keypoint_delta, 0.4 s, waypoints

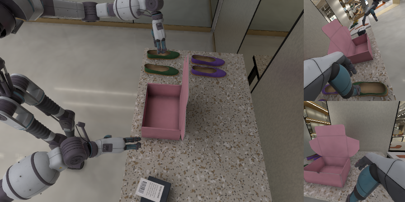R -134 931 416, 22 81 55, 97 -14 -20, 119, tips 21 -14 152, 30 130 154, 6 130 154. L 36 908 1007, 1 100 0, -35 0 94, 41, tips 22 -27 153, 30 -88 154, 6 -89 154. Base. Camera 1107, 0 83 56, 100 0 0

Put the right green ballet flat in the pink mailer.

R500500500t500500500i500500500m500500500 L495572474520499487477499511t500492499i500505499m500503499 B500500500
